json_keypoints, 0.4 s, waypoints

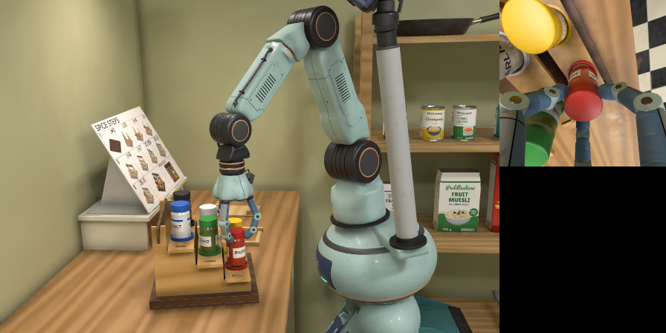R 323 189 997, 0 2 -100, -45 89 2, 38, tips 0 -28 146, 24 15 146, -21 12 146. Base. Camera 428 1373 1445, -12 -97 -23, -99 13 -3
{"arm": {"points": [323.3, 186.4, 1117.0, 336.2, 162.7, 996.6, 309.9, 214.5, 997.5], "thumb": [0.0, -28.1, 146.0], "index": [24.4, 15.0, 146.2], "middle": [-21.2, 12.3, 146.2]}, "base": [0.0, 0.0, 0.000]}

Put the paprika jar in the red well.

{"arm": {"points": [323.8, 185.8, 1109.4, 333.7, 168.1, 989.1, 313.5, 207.9, 989.8], "thumb": [0.0, -27.1, 145.5], "index": [22.4, 13.6, 145.8], "middle": [-19.8, 11.4, 145.8]}, "base": [-0.2, 0.1, 0.000]}
